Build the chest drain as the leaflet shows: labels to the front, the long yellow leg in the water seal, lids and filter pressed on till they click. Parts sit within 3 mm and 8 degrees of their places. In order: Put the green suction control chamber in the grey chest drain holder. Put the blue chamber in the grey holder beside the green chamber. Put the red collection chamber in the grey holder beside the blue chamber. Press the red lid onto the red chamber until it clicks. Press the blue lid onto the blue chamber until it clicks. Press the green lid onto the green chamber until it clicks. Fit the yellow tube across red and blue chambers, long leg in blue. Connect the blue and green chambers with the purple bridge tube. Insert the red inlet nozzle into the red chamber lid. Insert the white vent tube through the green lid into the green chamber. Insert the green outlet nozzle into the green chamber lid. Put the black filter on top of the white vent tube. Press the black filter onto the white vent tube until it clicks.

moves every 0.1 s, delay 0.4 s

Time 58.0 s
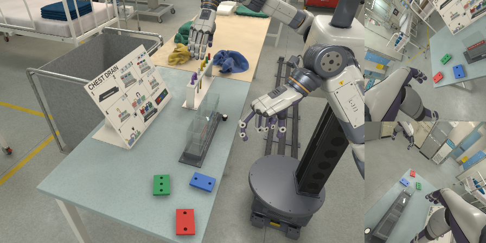C540 R523591465500600501464501407096t515488623i521606624m504606625r487607622l472604602e583564548 L555605366501597477600501505079t515500624i524406625m506406625r490460566l478461560e627617356

hold
hold
hold
R500501507500501500500 L496505498t500502500i500499500m500498500
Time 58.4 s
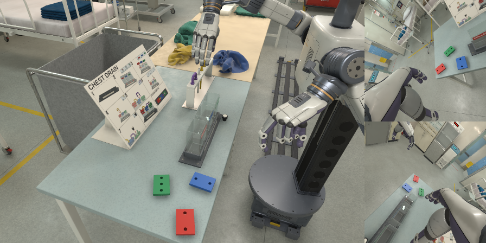C540 R525591457500600501470500405096t515488623i521606624m504606625r487607622l472604602e578564542 L563605359502597477599501511079t515500624i524406625m506406625r490460566l478461560e638617353

R500502516500503500500 L490510498501500500500
R500503528500506500500 L482516497502501500500t500501500i500499500
R500504537500508500500 L477521495503501500500
R500505547500510500500e507496550 L470528492503502500500
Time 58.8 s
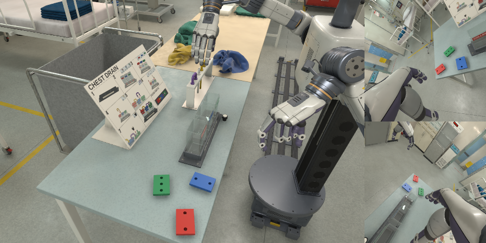C540 R525591457500600500469500405096t515488623i521606624m504606625r487607622l472604602e578564542 L562605360502597477599500511079t515500624i524406625m506406625r490460566l478461560e638617353

R501506554500511500500e511496554 L466533491504502501500
R501506558500511500500e514497555 L462536491504502501500
R501506559500511499500e516500552 L461536491504501501500
R501506559500512499500e519501549 L461537490504502501500
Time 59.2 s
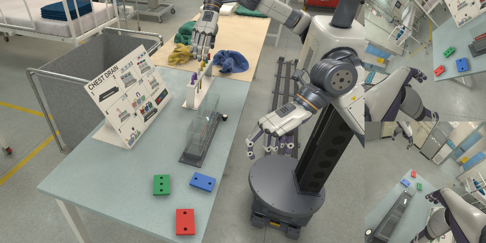C540 R525592469499600500461500408096t515488623i521606624m504606625r487607622l472604602e579564553 L555612358502598480599500510082t515502624i524405625m506404625r490460566l478461560e638618353

R501507560500512500500e521503548 L460538489504502501500
R501508559500512500500e523504545 L460538490505502501500
R501509557500511500500e523505540 L460537491505502501500
R500512550500510499500e521507534 L460538491504502501500
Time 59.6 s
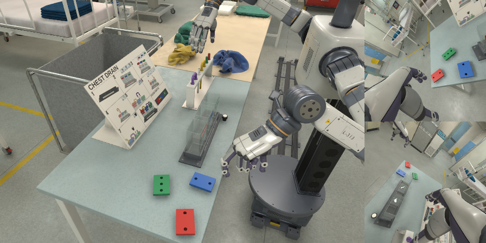C540 R525595492500600500447500415096t515488623i521606624m504606625r487607622l472604602e584563574 L540626355502599486600499508082t515502624i524405625m506404625r490460566l478461560e637615353

R500512541500508499500 L460538490504502501500
R500513528501506500500 L462538490504501501500
R500513517501504500500 L465537490504501501500
R500508507 L470534492503501502500
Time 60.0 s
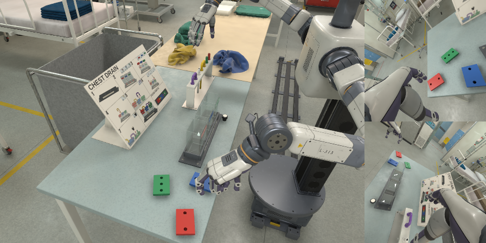C540 R526598515499600500434499425096t515488623i521606624m504606625r487607622l472604602e593565593 L524642351501600493600499504082t515502624i524405625m506404625r490460566l478461560e630607352

L476530494502501502500
L483524496502501501500e471494513
L490517498e480495510
L496509499
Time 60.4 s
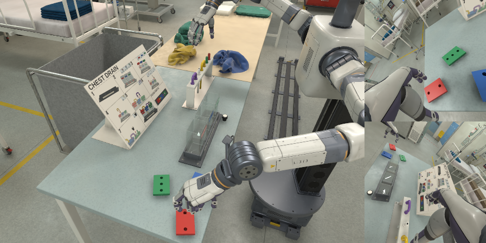C540 R526603526500600500428500430096t515488623i521606624m504606625r487607622l472604602e598568601 L510657347501600498600499502082t515502624i524405625m506404625r490460566l478461560e615592355

hold
L500500500
hold
hold
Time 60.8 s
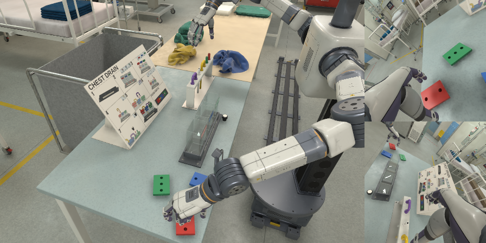C540 R526603526500600500428500430096t515488623i521606624m504606625r487607622l472604602e598568602 L504666346500600500600500501082t515502624i524405625m506404625r490460566l478461560e603588360

hold
hold
L500499501
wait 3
L499505500t500495500i500505500m500505500
L500510500
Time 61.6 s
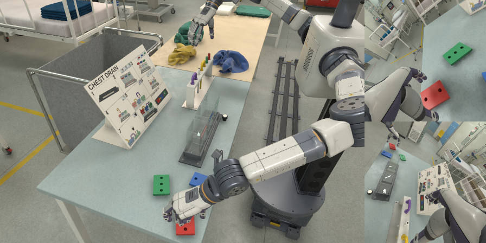C540 R526603526500600500428500430096t515488623i521606624m504606625r487607622l472604602e598568602 L504666346500600500600500501082t515502624i524405625m506404625r490460566l478461560e602588360

L500514501m500505500e495501503
L500514501t500496500i500505500m500505500e493499504
L500513500500499500500t500496500m500505500e492502503
L500512500t500496500i500505500m500505500
R500500500 L499507500t500496500i500505500m500505500
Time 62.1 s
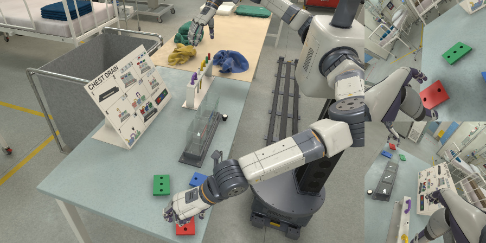C540 R526603526500600500428500430096t515488623i521606624m504606625r487607622l472604602e598568602 L503668346500600500600500501075t515498625i524409625m506408625r490460566l478461560e601588360

L500503500t500496500i500505500m500505500
Lt500496500i500505500m500505500
Lt500496500i500505500m500505500
Lt500496500i500505500m500505500
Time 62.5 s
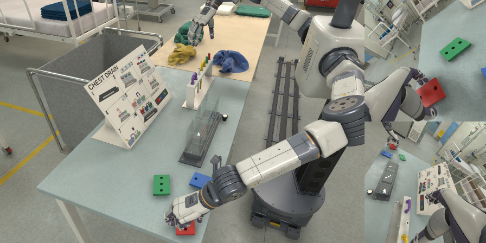C540 R526603526500600500428500430096t515488623i521606624m504606625r487607622l472604602e598568602 L503673346500600500600500502065t515494625i524414625m506414625r490460566l478461560e599589362

Lt500501500i500505500m500505500
Lt501480498i499509499m500509498r500500499l501500499
Lt503459489i498518496m500517494r500500497l501500497
Lt506444479i498525493m500524491
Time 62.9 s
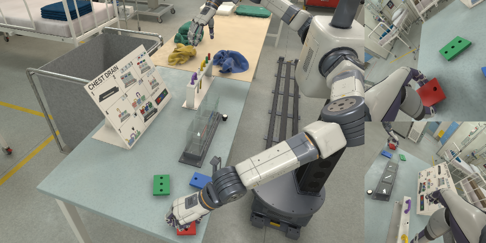C540 R526603526500600500428500430096t515488623i521606624m504606625r487607622l472604602e598568602 L503674346500600500600500502055t515489625i524420626m506420626r490460566l478461560e599589362

Lt505447479m499524490r500500497l501500497
Lt506446478i498529492m499528490r500500497l501500497
hold
Lr500500497l500500498
